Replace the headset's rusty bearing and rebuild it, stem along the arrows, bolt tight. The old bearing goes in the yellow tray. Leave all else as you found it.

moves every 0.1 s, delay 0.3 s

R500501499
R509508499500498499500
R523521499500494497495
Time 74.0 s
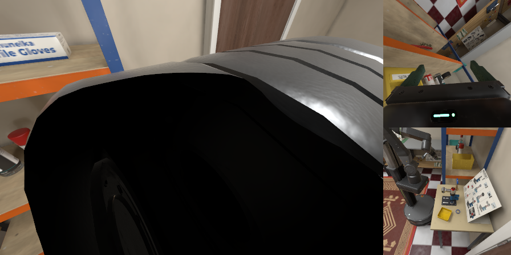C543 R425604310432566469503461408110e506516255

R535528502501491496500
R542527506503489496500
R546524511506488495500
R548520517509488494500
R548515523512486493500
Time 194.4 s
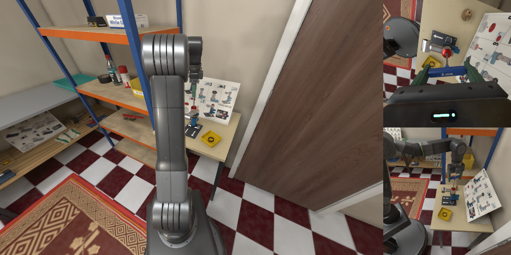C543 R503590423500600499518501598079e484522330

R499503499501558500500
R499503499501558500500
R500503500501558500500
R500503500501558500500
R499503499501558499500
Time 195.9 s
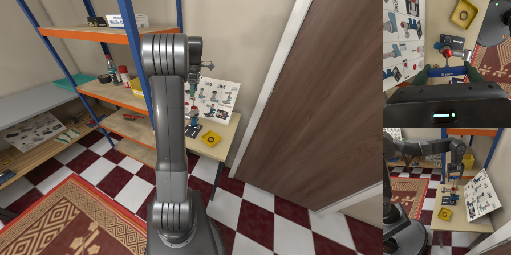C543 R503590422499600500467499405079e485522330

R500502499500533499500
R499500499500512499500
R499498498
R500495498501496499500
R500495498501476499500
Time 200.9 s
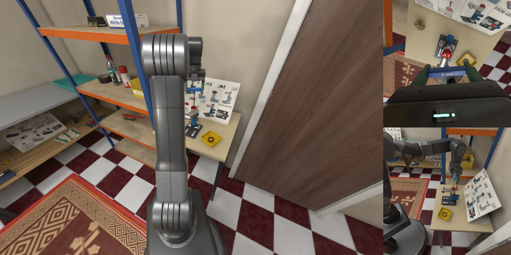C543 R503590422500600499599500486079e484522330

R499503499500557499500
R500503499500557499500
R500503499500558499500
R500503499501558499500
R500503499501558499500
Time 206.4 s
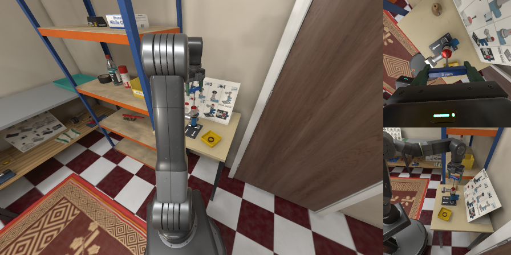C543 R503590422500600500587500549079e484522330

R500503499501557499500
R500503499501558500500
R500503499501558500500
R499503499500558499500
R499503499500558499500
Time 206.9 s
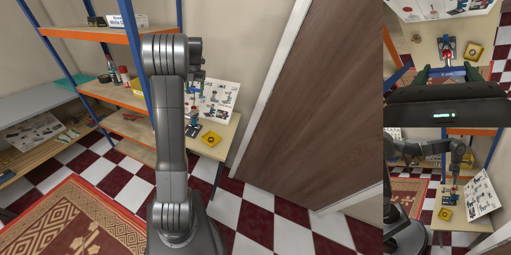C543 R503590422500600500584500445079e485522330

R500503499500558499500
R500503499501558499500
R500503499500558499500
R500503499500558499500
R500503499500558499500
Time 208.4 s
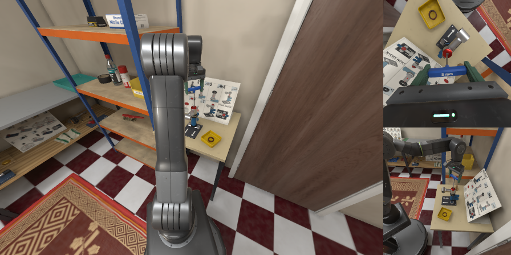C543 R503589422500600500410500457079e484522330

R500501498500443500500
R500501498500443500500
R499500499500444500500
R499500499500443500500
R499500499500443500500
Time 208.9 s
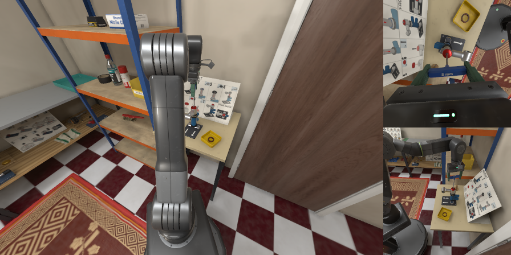C543 R503589422500600500496500400079e484522329

R500500498500444500500
R500500498500443500500
R499500499500443500500
R499501499500443500500
R499501499500443500500
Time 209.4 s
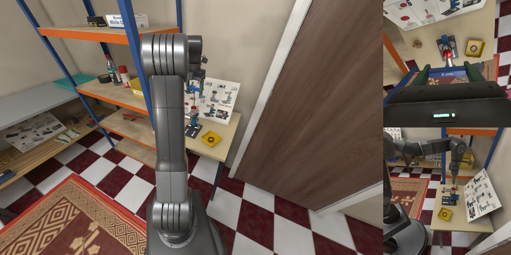C543 R503589422500600500587500450079e484522329

R499500499500444500500
R499500499500444500500
R499500498501443500500
R499500498501443500500
R499500498500443500500
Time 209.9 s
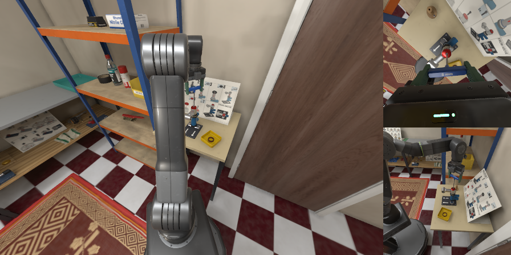C543 R503589422500600499584500555079e484522330

R498500499500443500500
R498500499500443500500
R499500498501443500500
R499501498501447500500
R499502498500468500500
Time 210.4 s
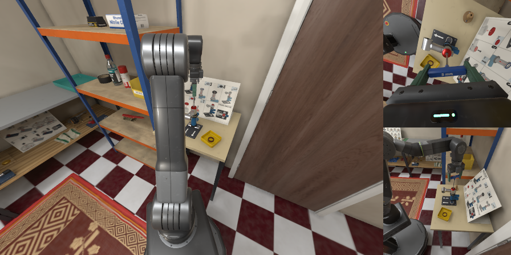C543 R503589422500600500489500599079e484522330

R499504499500489500500
R499505499
R499505498
hold
hold
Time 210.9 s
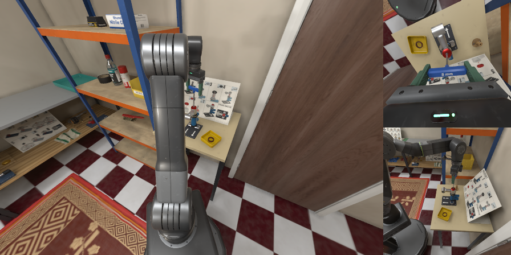C543 R503589422500600500425500567079e484522330

hold
R499503499500525500500
R499503499500549500500
R499503499500557500500
R500503499500557500500
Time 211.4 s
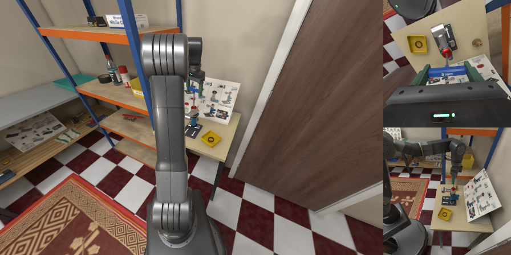C543 R503590423500600500429500571079e484522330

R500503499500557500500
R499503499500558500500
R499503499500558500500
R499503498501558500500
R499503498501558500500
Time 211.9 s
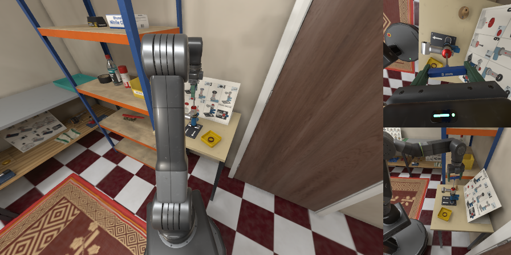C543 R503590423500600500528501596079e484522330

R499503499500558500500
R499503499500558500500
R500503499500558500500
R500503499501558500500
R499503499501557500500
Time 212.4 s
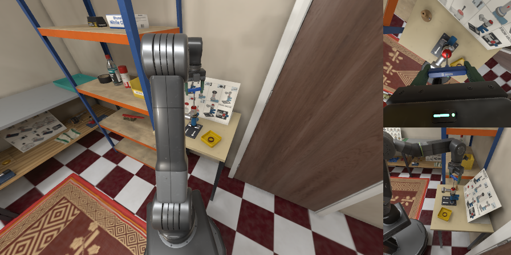C543 R503590422500600499598500518079e484522330

R499503499500557499500
R499503499500558499500
R500503499501558499500
R500503499501558499500
R500503499500558500500
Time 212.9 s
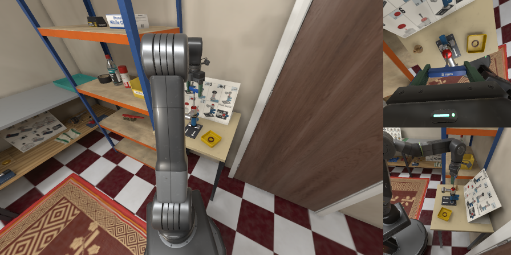C543 R503590422500600499561500421079e484522330

R500503499500558499500
R499503499500558499500
R499503498500558499500
R499503498500558499500
R500503499500554499500
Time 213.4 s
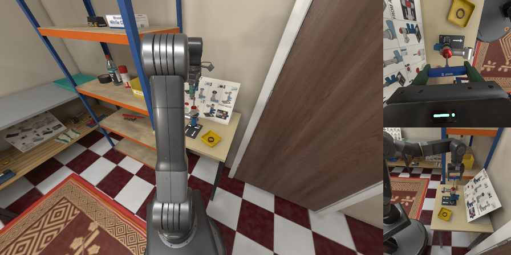C543 R503590422499600500457499410079e484522330

R500502499500533499500
R500500498500511499500
R499498498
R499495498500497500500
R500495498500479500500
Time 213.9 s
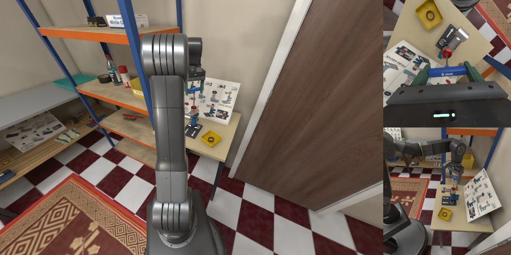C543 R503590422500600500404500472079e484522330

R500498498500459500500
R499500498500450500500
R499501498500449500500
R499500498500449500500
R499500498501449500500
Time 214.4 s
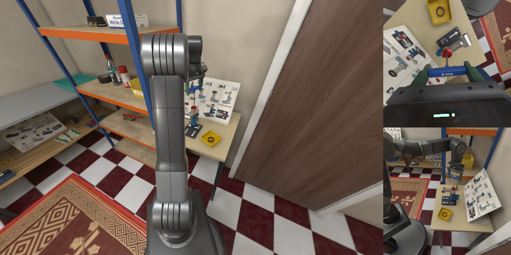C543 R503589422500600500424500435079e484522329

R499500499501449500500
R500500499500449500500
R500501499500449500500
R499501498500449500500
R499500498500448499500
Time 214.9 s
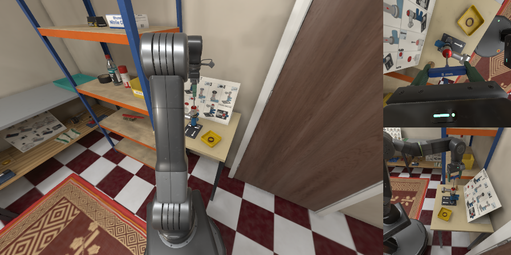C543 R503589422500600500513500401079e484522329

R499500499500448499500
R499500499500449500500
R500500498500449500500
R500500498500449500500
R499501499500452500500
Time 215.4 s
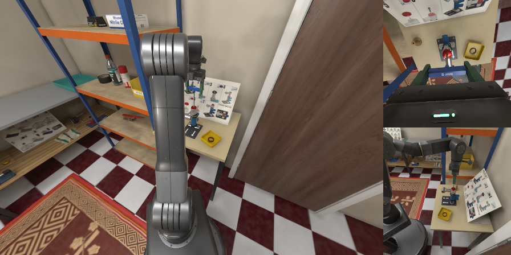C543 R503589422500600500590500457079e484522329

R499502499500471500500
R499504498500490500500
R499505498
R499505499
hold
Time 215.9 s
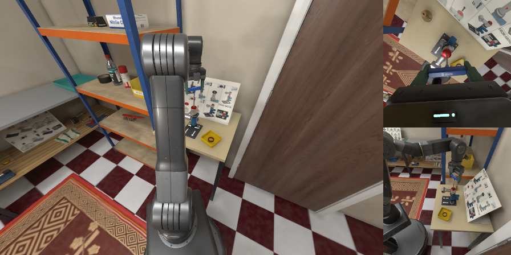C543 R503589422500600500595500530079e484522330

hold
R499503499501522499500
R499503499501544499500
R499503499501551500500
R500503499500552500500
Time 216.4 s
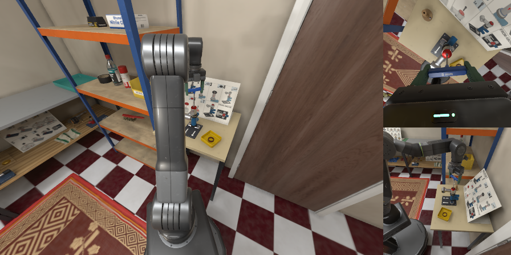C543 R503590422500600499596501527079e484522330

R500503499500552500500
R499503499501552499500
R499503498501552499500
R499503499501552499500
R500503499500553500500
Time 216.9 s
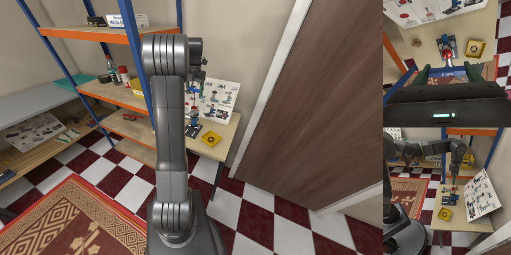C543 R503590422499600499576500436079e485522330

R500503499500549500500
R500503499501530499500
hold
R500503499500502499500
hold
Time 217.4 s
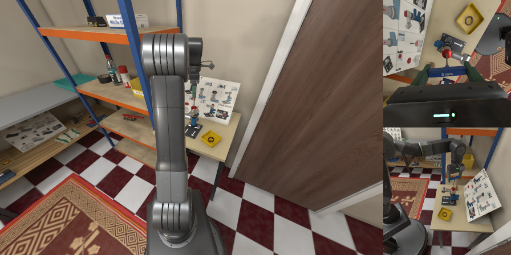C543 R503590422499600500495500400079e484522330

hold
R500503498501506499500
R500503498501511499500
R500503499500508499500
hold
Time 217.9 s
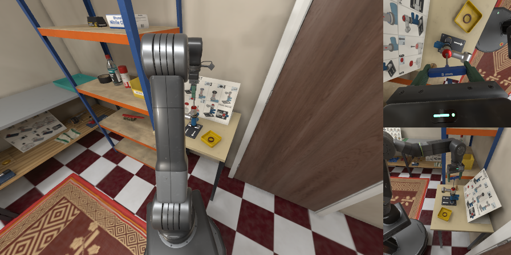C543 R503590422499600500490500401079e484522330

R500503499500502499500
hold
hold
R500503498500507499500
R500503499500512499500
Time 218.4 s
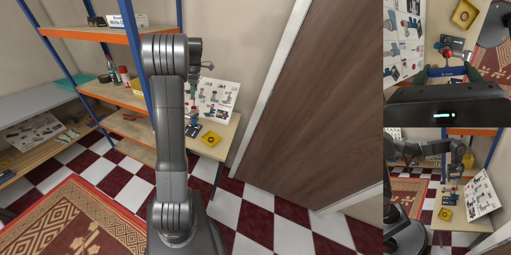C543 R503590422499600500481500402079e484522330

hold
R500503498501510499500
hold
hold
R500503498501502500500
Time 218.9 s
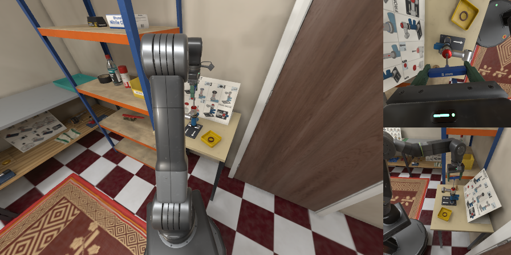C543 R503590422500600500478500403079e484522330

R500501498501496500500
R500494498500496500500
R498487500500497499500
R489487508501488499500
R478495516501477500500
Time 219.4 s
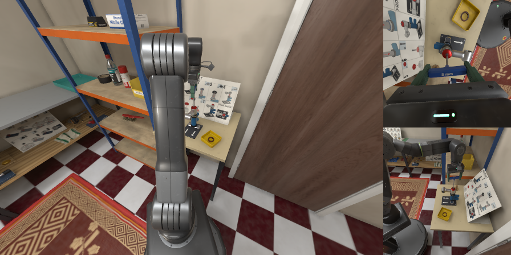C543 R503590422500600500481500402079e484522329

R472516523500471500500
R470525526500467500500
R469527526500465500500
R469527526500466500500
R469528525501466500500
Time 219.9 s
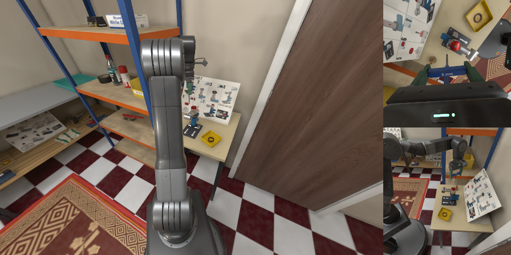C543 R494591431500600500519500402079e481525335

R469528525501466500500
R471527524500467500500
R474526522500471500500
R482523514501481501500
R491518505501491501500
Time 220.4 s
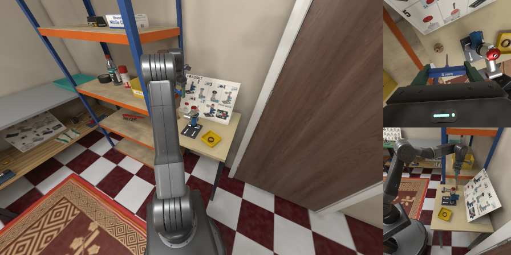C543 R477606446500600500576500434079e474536350

R498509500
R499503498
hold
hold
R499510499
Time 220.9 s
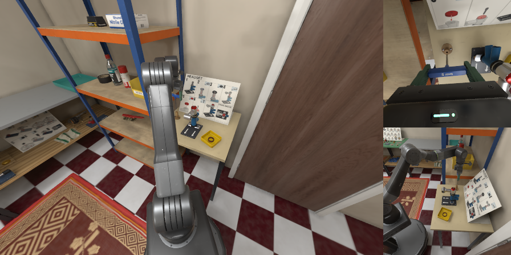C543 R471615452500600500589500455079e470543358

R499518499500501499500
R499515499
R499508499
R500505498
R500505498
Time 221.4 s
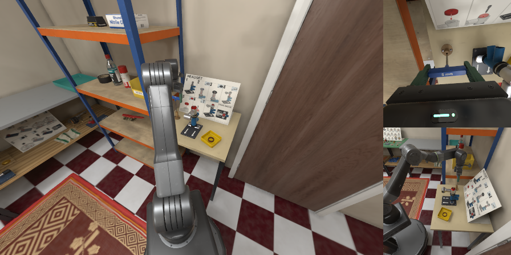C543 R471620452500600500589500454079e470544358

R499505498
R499506498
hold
hold
hold
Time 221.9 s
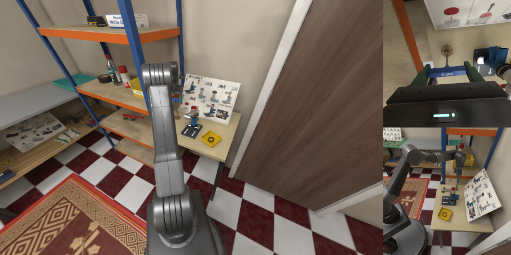C543 R471623452500600500589500454079e470545359

R499514498
R499526498
R499525499
R500516498
R500509498
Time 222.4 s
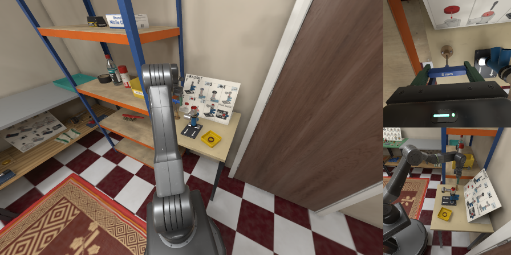C543 R471628452500600500589500454079e469545359

R499504498500500500526
hold
R499501498
hold
hold
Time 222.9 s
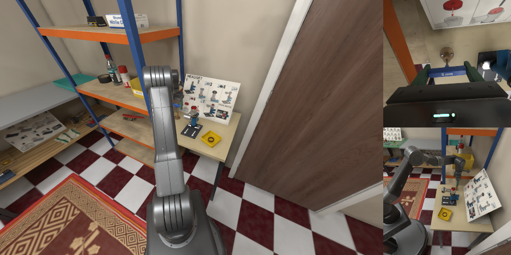C543 R471634452500600500589500454079e469547361

hold
hold
hold
hold
R500487499
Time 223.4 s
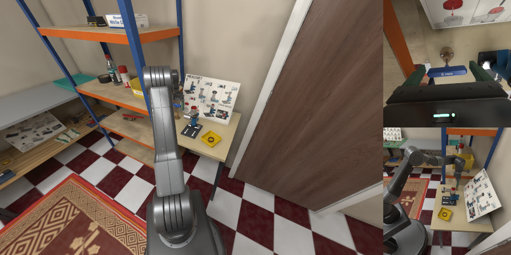C543 R471634452500600500589500454105e469547361

R500473498501500500500
R502467495502498500500
R505468491503495499500
R512474484505491499500
R516479478507487499500
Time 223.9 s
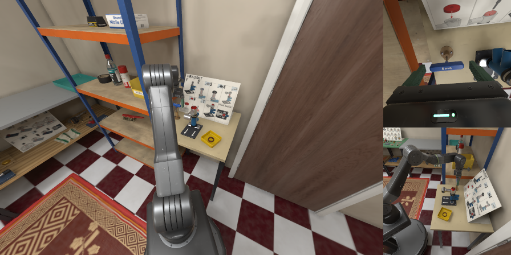C543 R471627451500600501589500455105e469546360

R517481476507486499500
R514482476507486499500
R508482476508485499500
R503481475508485498500
R498481473507486498500
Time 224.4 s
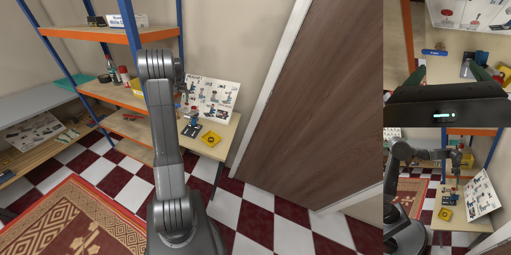C543 R479613442500599512597503475105e474532345

R493482473507486499500
R489482472508485499500
R487484473507486499500
R490494480505490499500
R494505488503494499500
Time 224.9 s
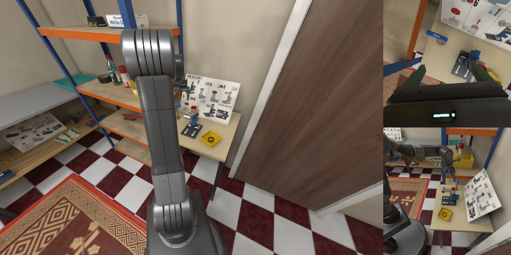C543 R478603428497596527600502504105e477520324

R496506493501497500500
R498502496
hold
hold
hold
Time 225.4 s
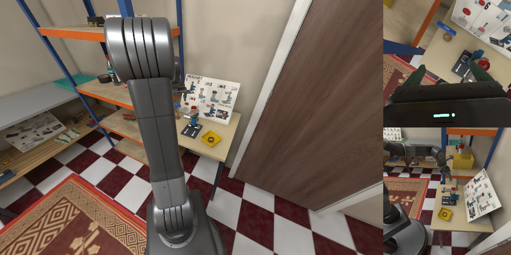C543 R475601421494594533598500518105e478516312

hold
hold
hold
hold
hold
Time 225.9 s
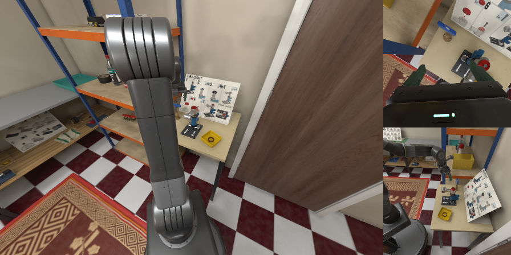C543 R475601421494594533598501518105e478516312

hold
hold
hold
hold
hold
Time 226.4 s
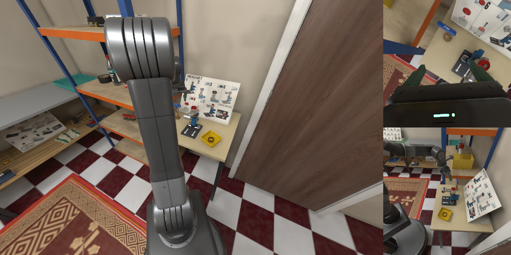C543 R475601421494594533598501518105e478516312

done
